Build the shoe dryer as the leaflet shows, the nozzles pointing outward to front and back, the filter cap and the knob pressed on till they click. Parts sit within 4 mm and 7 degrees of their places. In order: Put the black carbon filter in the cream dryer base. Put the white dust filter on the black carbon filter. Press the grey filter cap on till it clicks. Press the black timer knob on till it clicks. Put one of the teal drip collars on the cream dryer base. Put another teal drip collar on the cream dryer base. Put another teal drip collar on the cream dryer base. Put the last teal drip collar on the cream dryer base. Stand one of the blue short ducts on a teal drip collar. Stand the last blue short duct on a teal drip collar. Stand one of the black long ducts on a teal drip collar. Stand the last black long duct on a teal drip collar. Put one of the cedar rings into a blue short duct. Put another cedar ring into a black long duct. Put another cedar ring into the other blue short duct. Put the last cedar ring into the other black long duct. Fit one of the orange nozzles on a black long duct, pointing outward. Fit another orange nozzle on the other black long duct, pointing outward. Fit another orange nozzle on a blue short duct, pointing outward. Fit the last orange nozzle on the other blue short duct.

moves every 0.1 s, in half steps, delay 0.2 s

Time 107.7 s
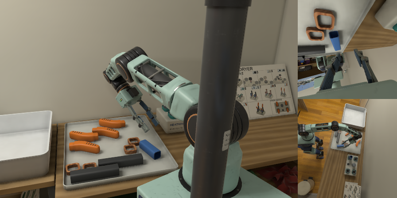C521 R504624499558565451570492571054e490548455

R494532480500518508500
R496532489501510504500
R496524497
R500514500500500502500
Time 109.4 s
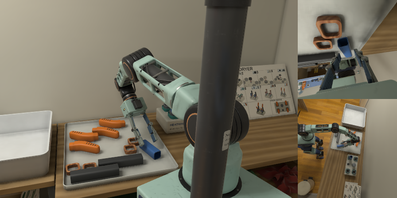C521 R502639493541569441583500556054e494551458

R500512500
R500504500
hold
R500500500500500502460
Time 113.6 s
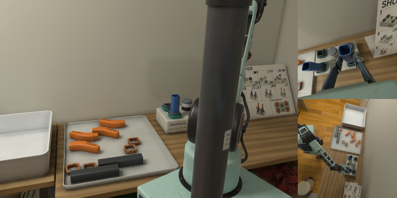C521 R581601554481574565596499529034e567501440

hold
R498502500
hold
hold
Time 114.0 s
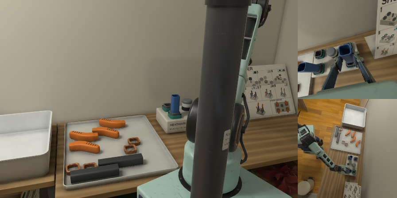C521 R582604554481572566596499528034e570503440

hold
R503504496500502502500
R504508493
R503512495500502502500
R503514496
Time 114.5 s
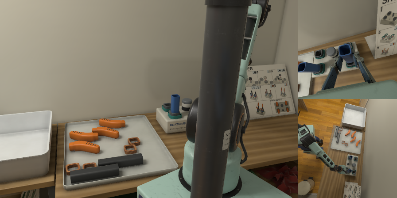C521 R582605554481573566596500528034e570503440

R502514498500502500500
R500514500
R500514500
R500516500
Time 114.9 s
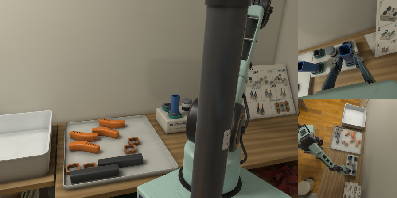C521 R582608553481573566596501527034e572504440

R500524500
R500530500
R500528500
R500524500
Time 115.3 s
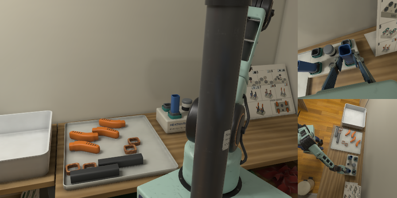C521 R582611553481573566596501526034e574506441

hold
R500510502
hold
hold
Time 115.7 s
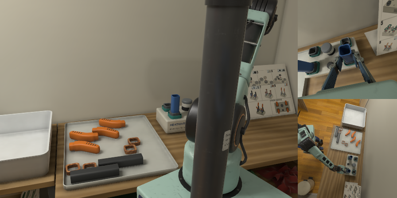C521 R582615553481572567596500526034e576508442

R500510502498500500519
hold
hold
hold
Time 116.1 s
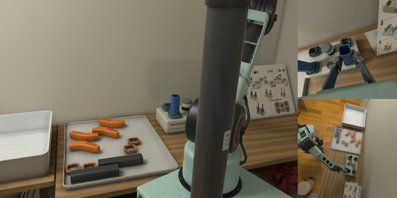C521 R582615553481572567596500527035e576508442

hold
hold
hold
hold
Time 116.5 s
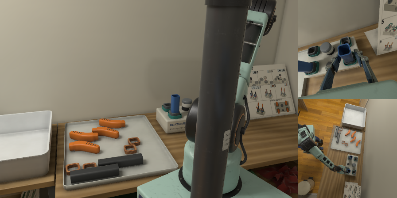C521 R582617553481573566596500527054e576509442

R504482482
R505464462500500502500
R503448444496502507500
R494446429493504513500
R477452422487506522500
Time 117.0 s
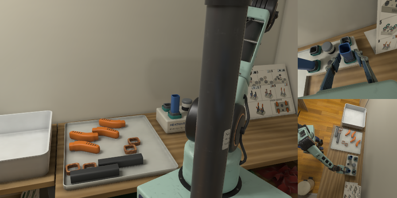C521 R583613549481573566596501526054e576505439

R464466424484508527500
R454482434480510531500
R450494443478510530500
R447502449478510530500
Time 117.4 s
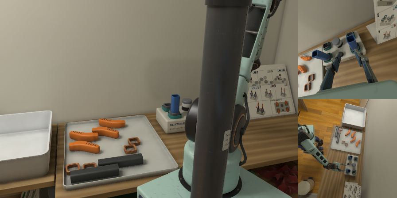C521 R578603533474574562596517521054e571494428

R444508452478510530500
R443512458476510530500
R443514460474510527500
R444516462475510526500
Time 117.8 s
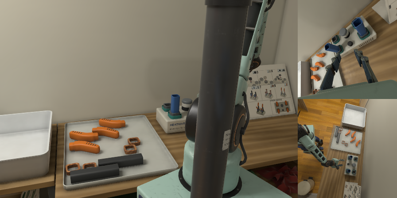C521 R567602522462576553591540508054e567490425

R444516462475512526500
R444516462475512526500
R444514464473510525500
R442516462473510523500
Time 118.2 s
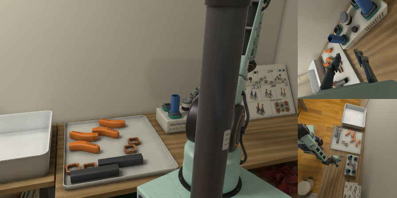C521 R554605513451576543581558491054e565490426

R444516462471510523500
R442514462471510523500
R444514462469508520500
R444514462470508518500
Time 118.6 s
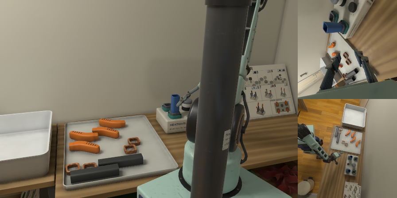C521 R542609505441574533568567472054e563491428

R444516462470510518500
R444516462468510518500
R444514464468508516500
R444514462466508516500
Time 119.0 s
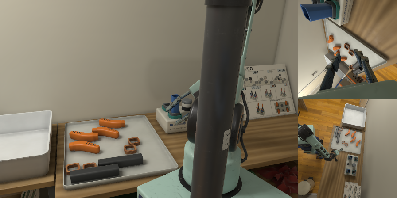C521 R529612497432570521555568451054e562493432

R444514462466508516500
R444514462467506514500
R444514462467506514500
R444514462465506511500
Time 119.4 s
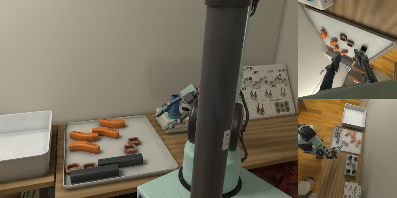C521 R517615489425565509543559432054e560496436

R444516462465506509500
R444516462465506509500
R446516463464506509500
R444518462464504509500
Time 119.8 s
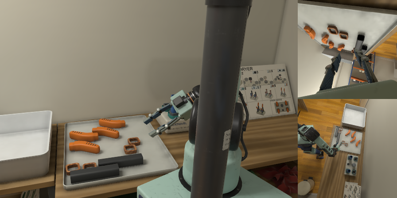C521 R505618481419559497535543417054e557500442

R444520462464504507500
R444526462464504505500
R448530465466502506500
R460536474473502505500
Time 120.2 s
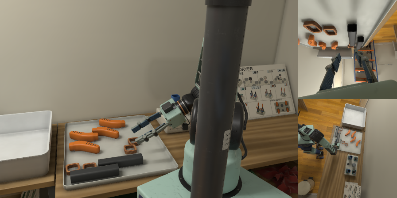C521 R493622473415551485529520406054e554506449

R475540483481502502500
R487534491492500500500
R496526497498500500500
R500514500
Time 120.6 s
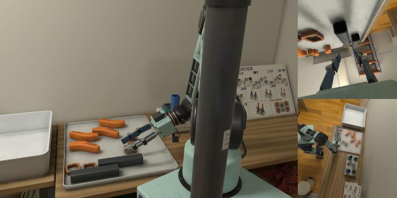C521 R484630467413544476527501404054e551516457

R500506500
hold
hold
hold
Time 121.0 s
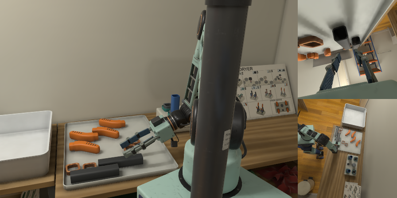C521 R483634467413544476527500404054e551519459

R500518498
R499538496
R498548498498500500500
R498548500
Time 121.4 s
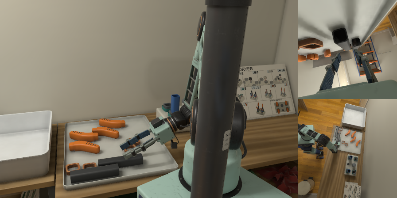C521 R483636466413544476527500404054e551520459

R500538500500500498500
R500526500
R500514500
hold
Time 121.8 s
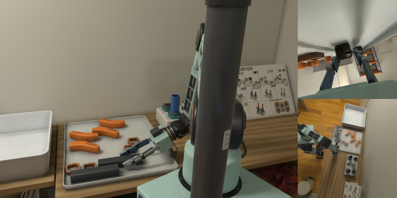C521 R483645466414544475528499404054e551529464

hold
R500498500500500500460
R500498500500500500460
R500500500500500500460
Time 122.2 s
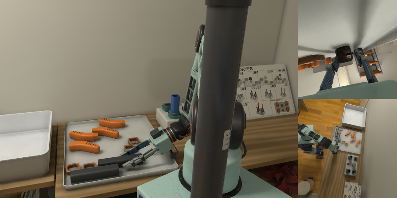C521 R483647466414544475527500404053e551530464

R500500500500500500460
hold
hold
hold
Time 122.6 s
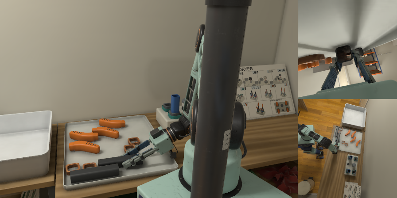C521 R483646466414544475527500404035e551530464

hold
R504480501502500500500
R509458506504500499500
R527442516513498496500
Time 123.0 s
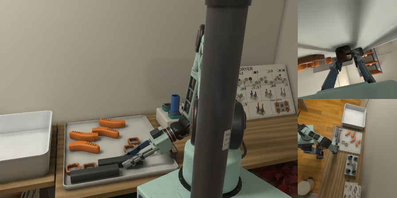C521 R483646466414544475527500404035e551530464

R549436528522494494500
R564438537528492493500
R569442542532492494500
R571450543532492492500
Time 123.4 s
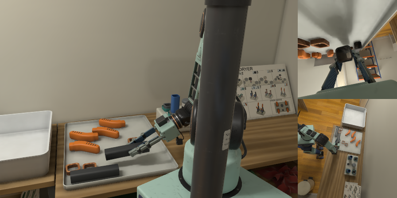C521 R491633471416550479530511405035e553517457

R575452545533492490500
R573454545533490490500
R573456545533488490500
R571458545531488488500
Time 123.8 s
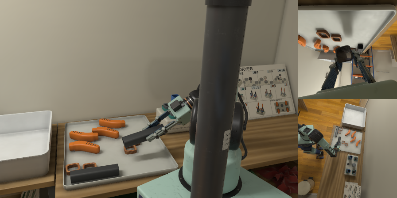C521 R507622480421560488537531412035e555505447

R570458547531488488500
R568460548531488488500
R566462550529488485500
R565462554529488485500
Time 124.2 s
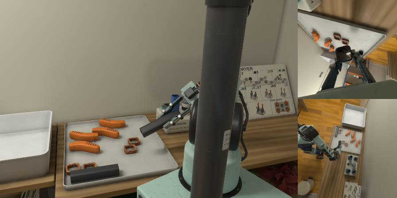C521 R522613490428569496548547426035e557497439

R560466555529486485500
R560468557528486483500
R556470558528486483500
R551470561528484483500
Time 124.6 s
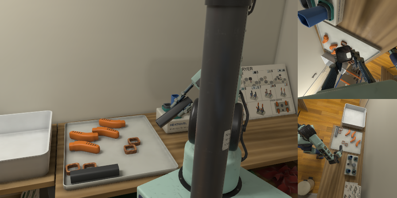C521 R536605501436577505561555443035e558494435

R551474563526484483500
R548476567526484481500
R546478568526484481500
R541480569524484480500
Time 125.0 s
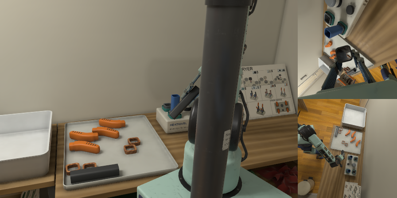C521 R548599515445583514574555462035e559495435

R539482573524484480500
R536484574523484478500
R536484574523484478500
R533486578523482478500
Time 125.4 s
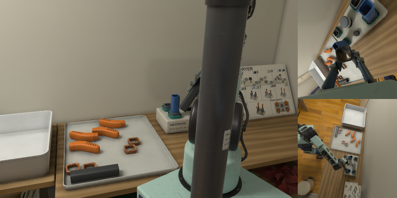C521 R556595528454586521585549480035e560498439

R531488580521482476500
R529490579519482475500
R529490581519482475500
R531492582519482475500
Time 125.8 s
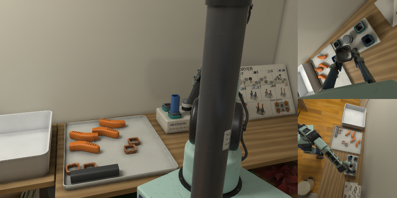C521 R564592545466590529593535499035e560504445

R531496582519482475500
R529500579517482475500
R528508573515484476500
R522522555512488480500
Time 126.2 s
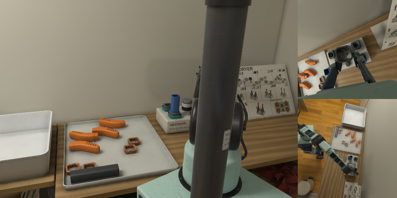C521 R571590565480591537597514519035e559515454

R513532535509494487500
R507530518505498495500
R503522507
R500514500
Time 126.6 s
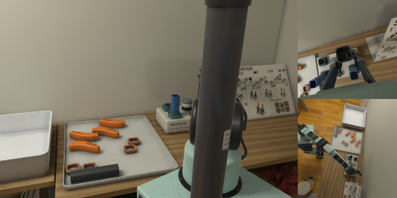C521 R575595575488590542596500527035e559527461

hold
hold
hold
hold
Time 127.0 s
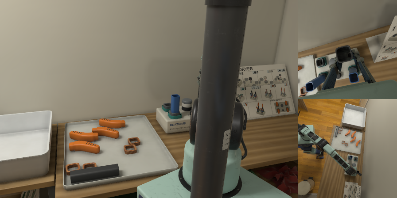C521 R575598576488590543596500527035e559528462

R500506502498500498500
R502510502
R500514502
R500512500
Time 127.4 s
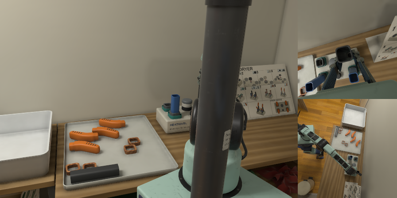C521 R575598576489590542596499527035e559529462

R500514500
R500516500
R500522498
R500526498
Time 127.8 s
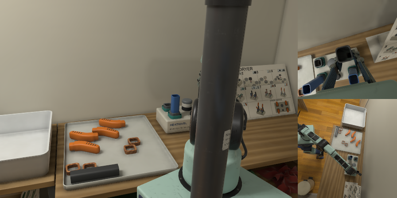C521 R575601576489590542596499527035e559530462

R500524500
R500520500
R500510500
hold
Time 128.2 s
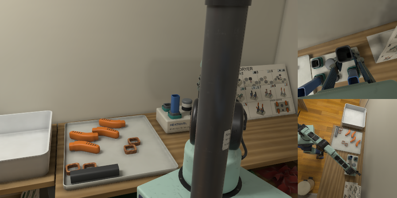C521 R575606576489590542596499527035e559531463

hold
R500504500500498500519
hold
hold
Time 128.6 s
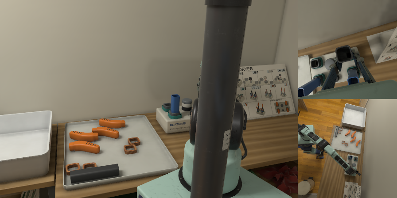C521 R575607576489590542596499527035e559531463

hold
hold
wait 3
R502478488
R505454476
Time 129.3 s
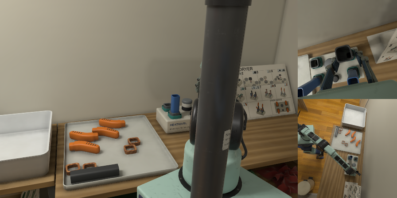C521 R575608576489590542596499528054e559531463

R505432464
R501424453498498500500
R493420444496494497500
R485424434497490495500
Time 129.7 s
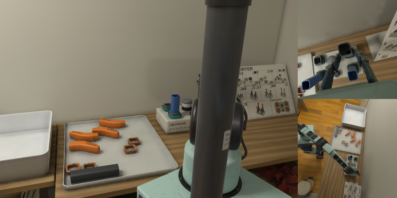C521 R576599571489590543596499528054e559522459

R472436425495484495500
R459452418493480493500
R445476416493476493500
R435498418493474493500
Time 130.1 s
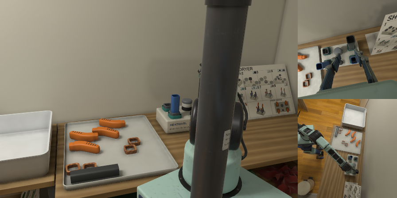C521 R573583557488591541594497534054e556504446

R430516423492472490500
R427528426492472490500
R427532428493472493500
R427534428493470495500
